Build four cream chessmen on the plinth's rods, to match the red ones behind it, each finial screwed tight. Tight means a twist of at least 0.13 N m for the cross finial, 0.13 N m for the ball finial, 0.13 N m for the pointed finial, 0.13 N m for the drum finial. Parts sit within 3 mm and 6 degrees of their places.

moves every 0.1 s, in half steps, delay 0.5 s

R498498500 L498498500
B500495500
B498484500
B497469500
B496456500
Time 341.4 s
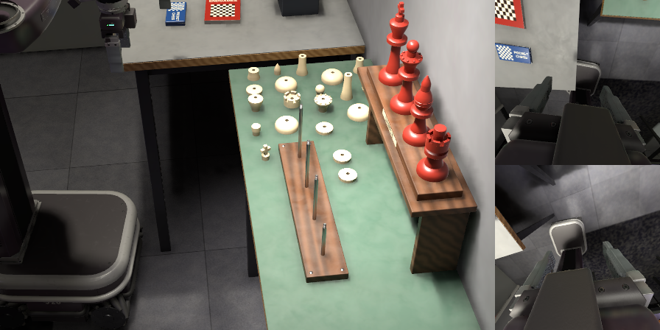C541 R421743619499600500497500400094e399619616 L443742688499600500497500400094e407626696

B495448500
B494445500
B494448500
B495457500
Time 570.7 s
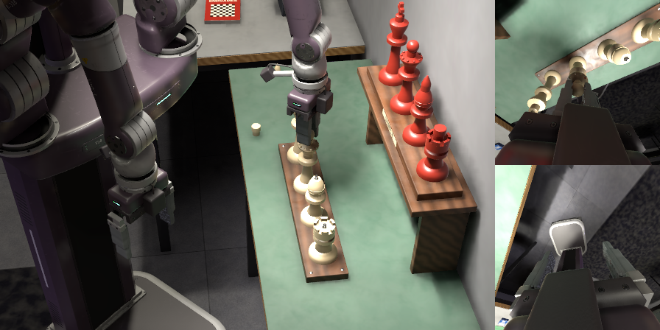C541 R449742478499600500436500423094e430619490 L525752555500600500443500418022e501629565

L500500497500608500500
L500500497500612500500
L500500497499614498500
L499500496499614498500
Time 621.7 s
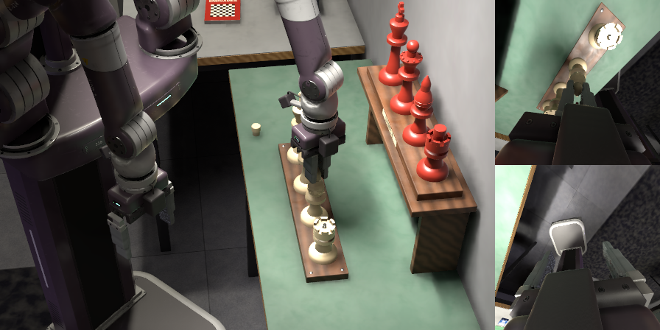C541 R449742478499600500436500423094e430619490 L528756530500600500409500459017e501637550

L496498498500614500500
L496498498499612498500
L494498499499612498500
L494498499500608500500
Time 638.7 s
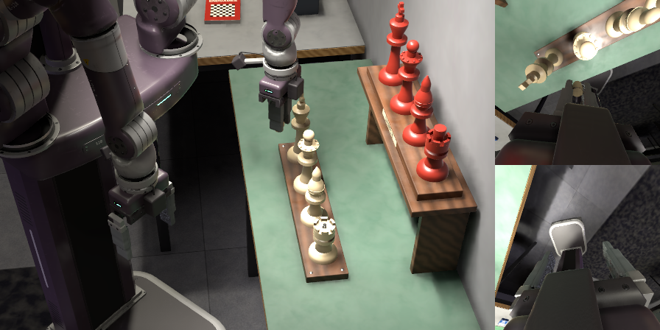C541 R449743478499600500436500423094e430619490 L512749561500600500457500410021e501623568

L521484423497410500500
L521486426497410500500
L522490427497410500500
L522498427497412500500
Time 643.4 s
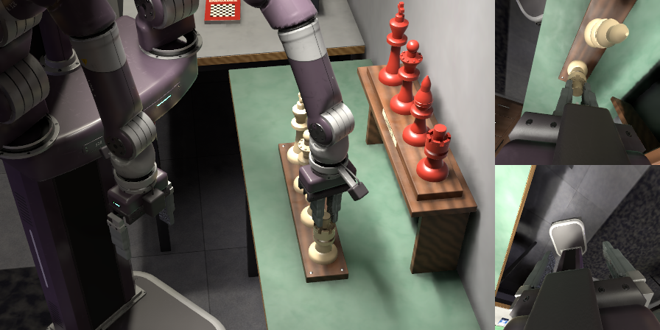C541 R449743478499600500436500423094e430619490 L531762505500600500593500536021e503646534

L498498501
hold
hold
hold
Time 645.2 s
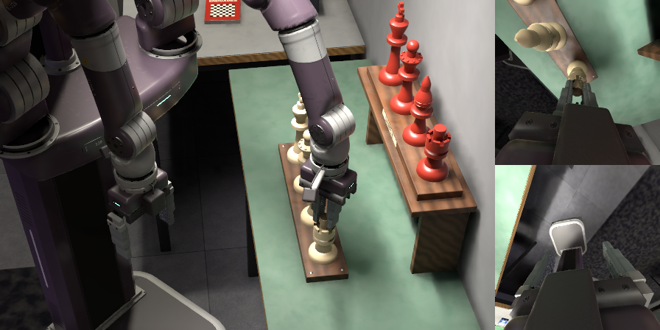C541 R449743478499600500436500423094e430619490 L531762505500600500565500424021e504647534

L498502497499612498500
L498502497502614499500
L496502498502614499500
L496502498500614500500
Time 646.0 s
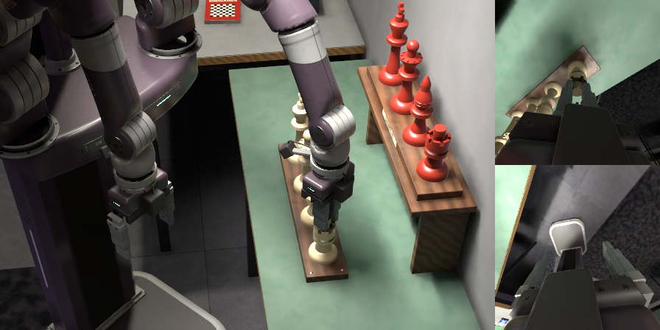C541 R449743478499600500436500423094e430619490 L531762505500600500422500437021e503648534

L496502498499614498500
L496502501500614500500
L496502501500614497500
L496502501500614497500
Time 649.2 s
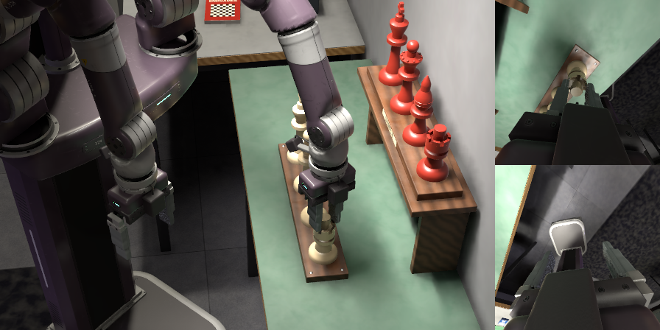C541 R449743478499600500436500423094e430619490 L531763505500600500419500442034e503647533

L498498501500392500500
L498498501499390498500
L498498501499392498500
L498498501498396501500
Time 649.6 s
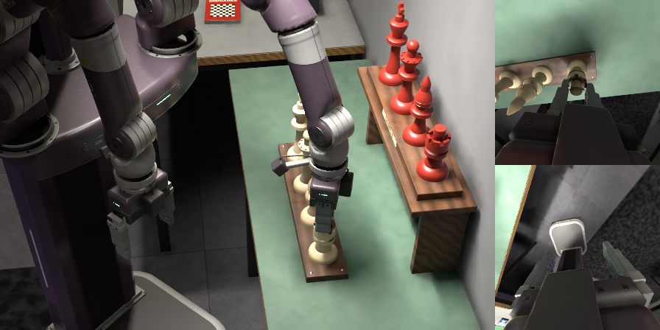C541 R449743478499600500436500423094e430619490 L531763505500600500487500401034e503648533

L498498501498410501500
L500500503500430500466
L498498501500460500500
hold
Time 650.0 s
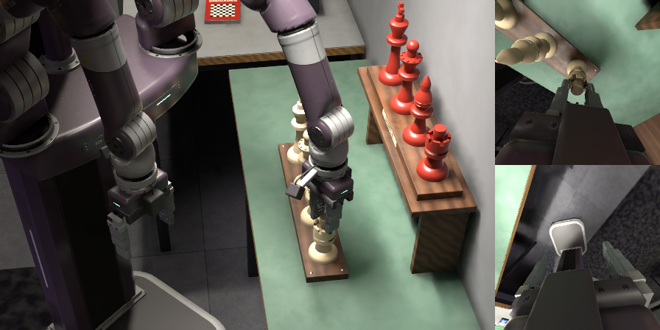C541 R449743478499600500436500423094e430619490 L530763505500600500564500423034e503648533

hold
hold
hold
L498498501500528500500
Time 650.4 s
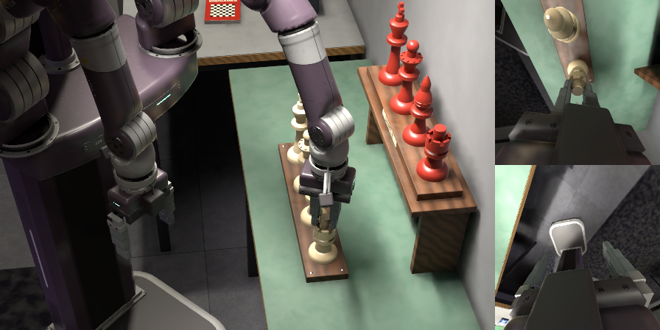C541 R449743478499600500436500423094e430619490 L531763505500600500596500473021e503648534

L498498501500558500500
L498498501500582500500
L498498501500598500500
L498498501502606499500
L498498501500608497500
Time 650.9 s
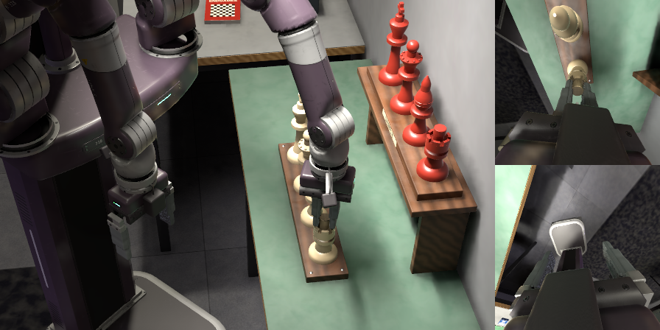C541 R449743478499600500436500423094e430619490 L531763505500600500597500475021e503648534

L500498500500610500500
L500498500500610500500
L500498500500608500500
L499498498500610497500
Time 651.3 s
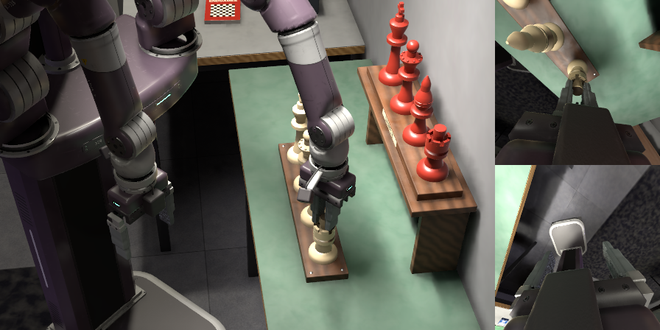C541 R449743478499600500436500423094e430619490 L531763505500600500567500426021e503648534

L499498498500608497500
L499498498500606500500
L499498498500608500500
L499498498502610499500
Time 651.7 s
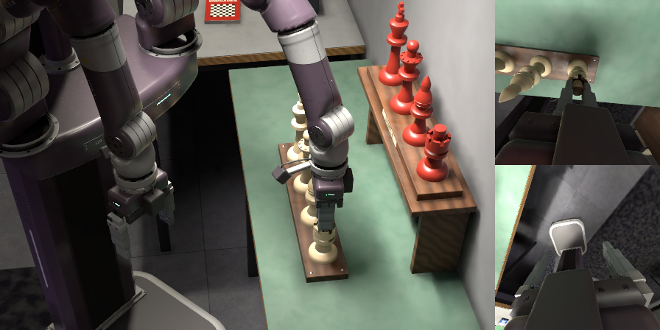C541 R449743478499600500436500423094e430619490 L530763505500600500482500402021e503648534

L498498497502608499500
L498498497499608498500
L498498497499610498500
L498498497499608498500
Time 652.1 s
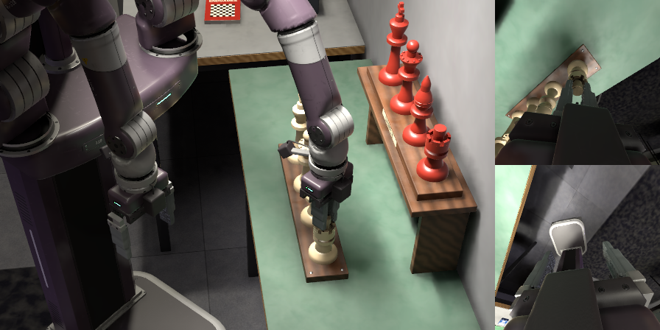C541 R449743478499600500436500423094e430619490 L531763505500600500422500437021e503648534

L498498497499610498500
L496498498499608498500
L496498498499608498500
L496498498500608497500
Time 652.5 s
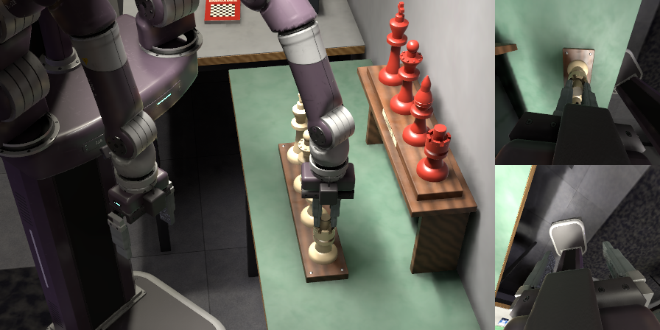C541 R449743478499600500436500423094e430619490 L531763505500600500401500514021e503648534

L496498498500608497500
L496498498500606500500
L494498499500592500500
L494498499500572500513
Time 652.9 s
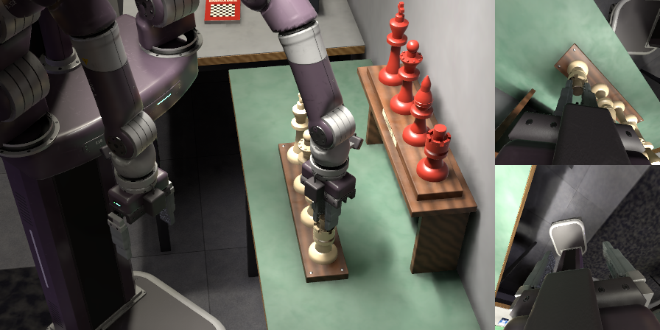C541 R449743478499600500436500423094e430619490 L531763505500600500443500582021e503648534

L494498499500540500500
L497498500
hold
L500498503500496500500
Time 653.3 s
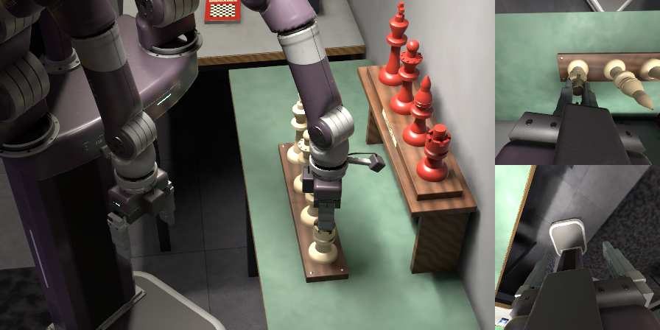C541 R449743478499600500436500423094e430619490 L531763505501600500519500598021e503648534

L500498503500472500500
L498498501500444500500
L498498501500420500500
L498500501498402501500
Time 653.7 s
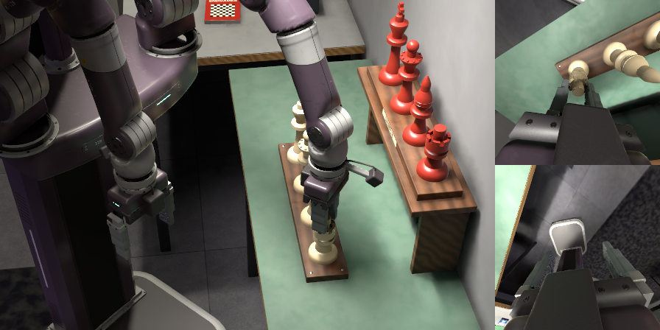C541 R449743478499600500436500423094e430619490 L530763504501600500551500586034e503648534

L498500501498394501500
L498498501500392500500
L498498501500392500500
L498498501500390500500
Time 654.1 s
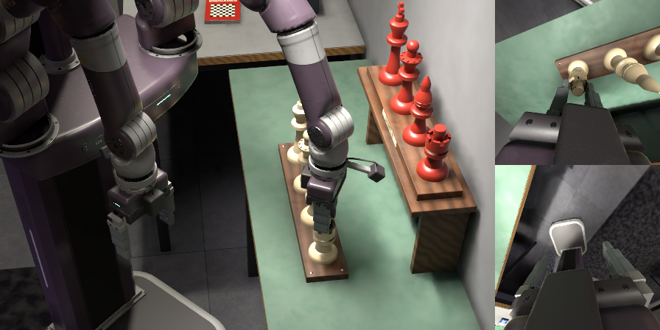C541 R449743478499600500436500423094e430619490 L531763505500600500532500595034e503648534

L498498501500392500500
L498498501498392501500
L498498501498392501500
L498498501500392500500
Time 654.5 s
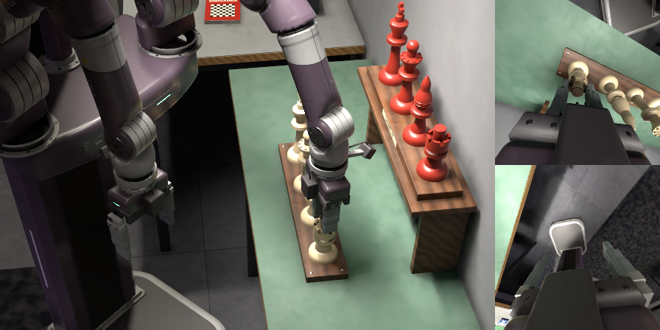C541 R449743478499600500436500423094e430619490 L531763505500600500457500590034e503648534

L498498501500392500500
L498498501498392501500
L498498501498392501500
L498498501500392500500
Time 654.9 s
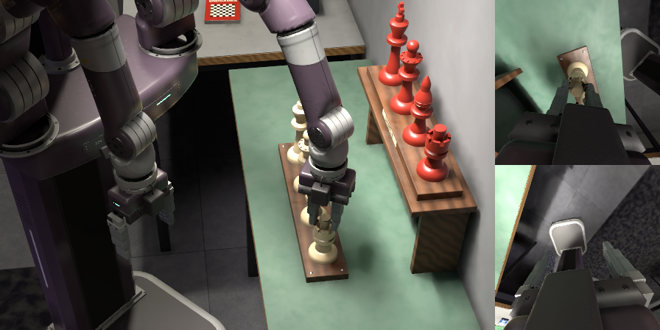C541 R449743478499600500436500423094e430619490 L531763505500600500405500530034e503648534

L498498501500394500500
L498498501498394501500
L498498501498392501500
L498498501500390500500
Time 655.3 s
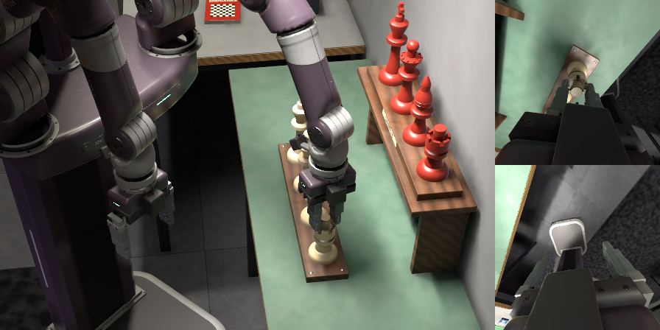C541 R449743478499600500436500423094e430619490 L531763505500600500413500451034e503648534

L498500501500392500500
L498500501500392500500
L498498501499392498500
L498498501499394498500
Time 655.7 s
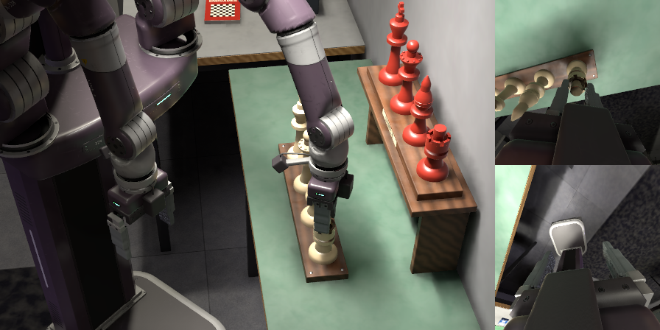C541 R449743478499600500436500423094e430619490 L531763505500600500475500403034e503648534

L498498501498412501500
L498498501498432501466
L498498501500460500500
hold
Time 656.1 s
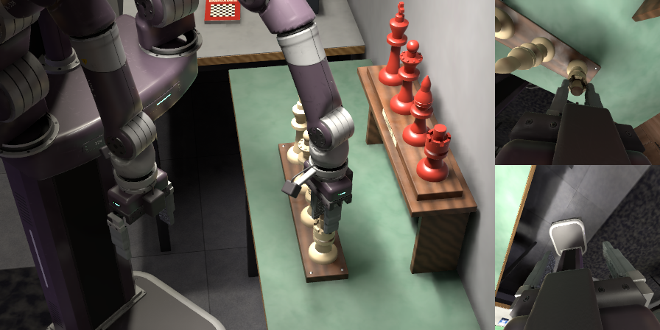C541 R449743478499600500436500423094e430619490 L531763505500600501554501416034e503649534

hold
hold
hold
L498498501500528500500
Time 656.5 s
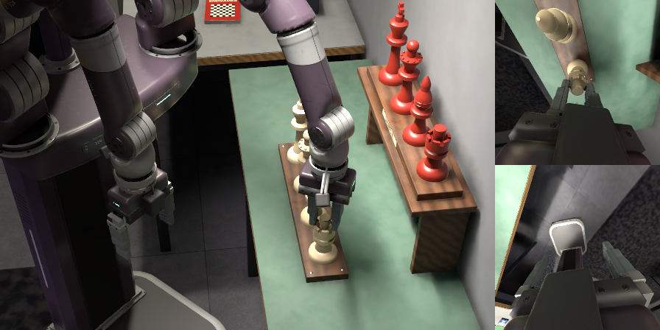C541 R449743478499600500436500423094e430619490 L531763505500600500596500472021e503649534

L498498501500558500500
L498498501500582500500
L498498501500598500500
L498498501500606500500
L500498500502608499500
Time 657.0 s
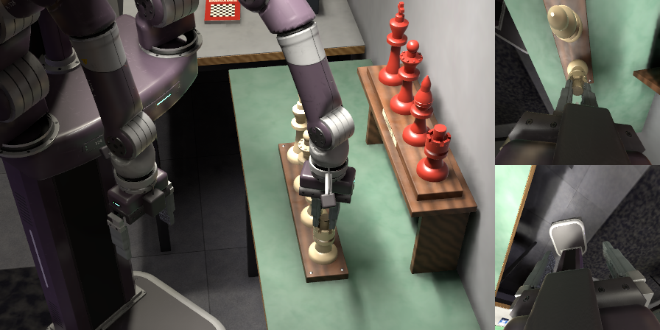C541 R449743478499600500436500423094e430619490 L531763505500600500596500474021e503649534

L500498500502608499500
L500498500500608500500
L500498500500610500500
L502498499500608500500
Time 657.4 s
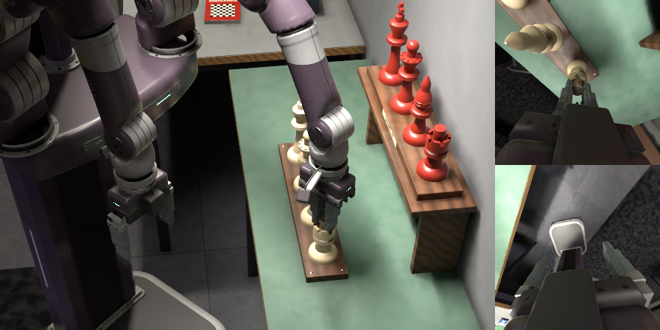C541 R449743478499600500436500423094e430619490 L530763505500600500566500425021e503649534

L500498497499608498500
L500498497499608498500
L500498497500608497500
L499498496500608497500
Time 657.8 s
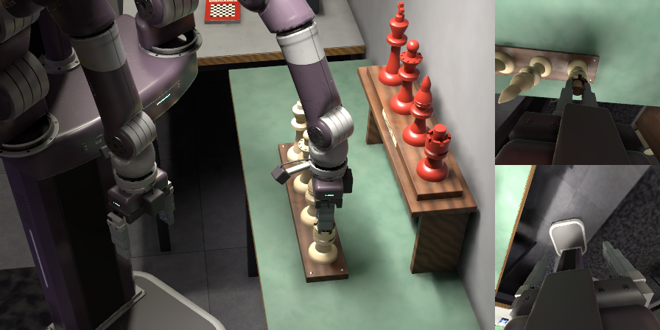C541 R449743478499600500436500423094e430619490 L530763505500600500491500400021e503649534

L499498496499608498500
L499498496500608500500
L498498497499610498500
L496498495499610498500
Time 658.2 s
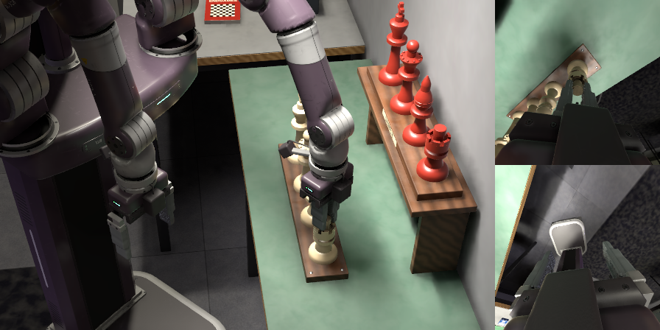C541 R449742478499600500436500423094e430619490 L531763505500600500416500446021e503649534

L496498495499610498500
L495498496499608498500
L495498496499606498500
L495498496500608500500
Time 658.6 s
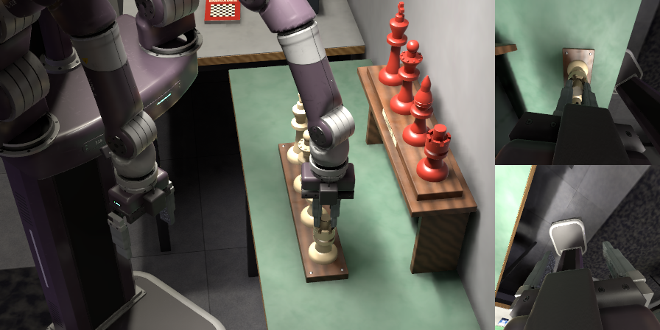C541 R449743478499600500436500423094e430619490 L531763505500600501401500514021e503649534

L495498496500608500500
L494498499500604500500
L494498499499592498500
L494498499499570498513
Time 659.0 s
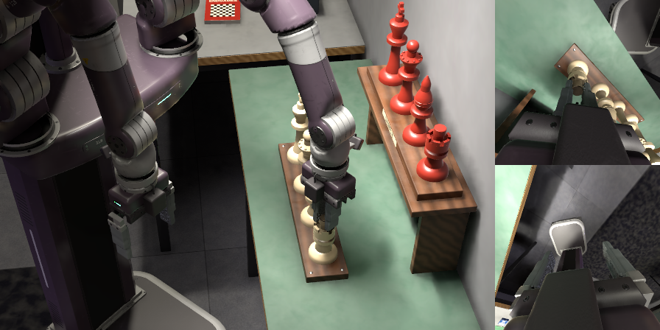C541 R449743478499600500436500423094e430619490 L531763505500600500443500582021e503649534

L494498499500540500500
hold
L498498501500502500500
L498498501500496500500
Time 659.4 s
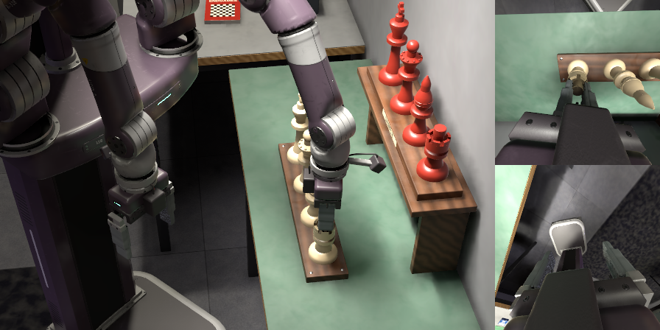C541 R449743478499600500436500423094e430619490 L531763505500600500520500598021e503649534

L498498501500472500500
L498500501500444500500
L498500501500418500500
L498498501500402500500
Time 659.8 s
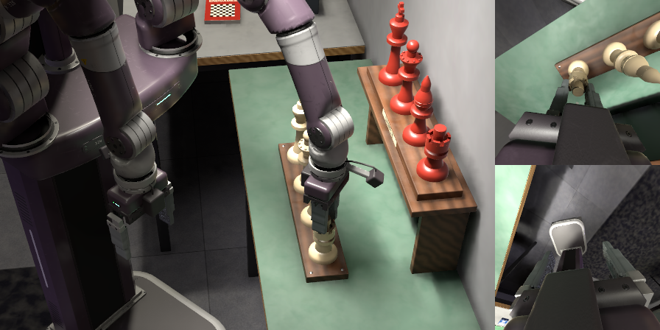C541 R449743478500600500436500423094e430619490 L530763505500600500551500586034e502649534

L498498501499396498500
L500498500499392498500
L498498501498394501500
L498498501498392501500
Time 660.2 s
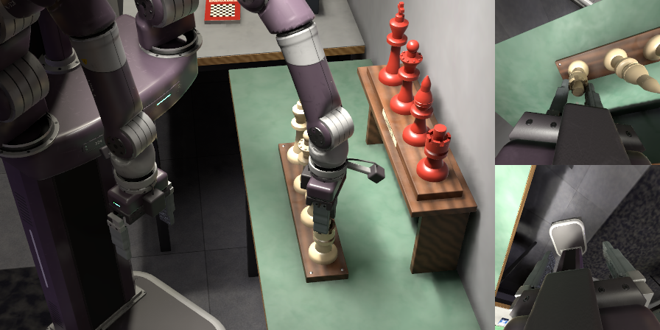C541 R449743478499600500436500423094e430619490 L530763505500600500532500595034e502649534

L500498503500390500500
L498498501500392500500
L498498501498394501500
L498498501498394501500
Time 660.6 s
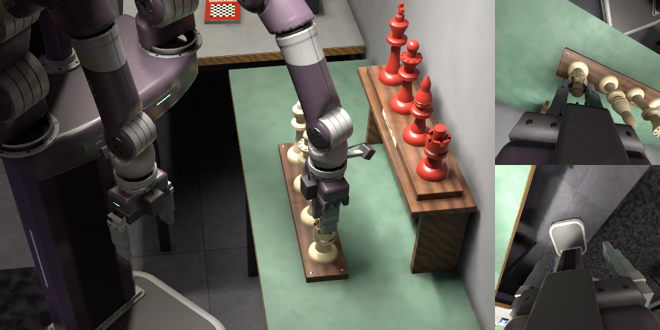C541 R449743478499600500436500423094e430619490 L530763505501600500457500590034e502649534

L498498501500392500500
L498498501500394500500
L498498501498392501500
L498498501498394501500
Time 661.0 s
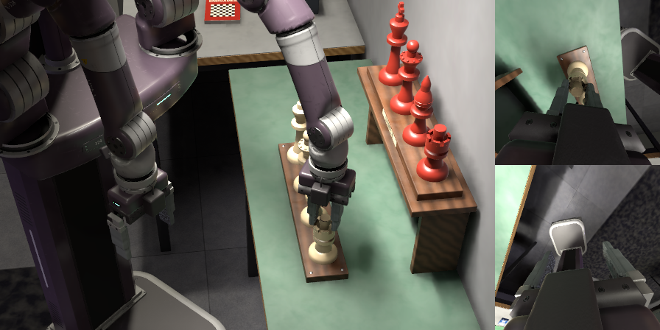C541 R449743478499600500436500423094e430619490 L531763505501600500405500530034e502649534

L498498501500392500500
L498500501500392500500
L498500501498392501500
L498498501498394501500
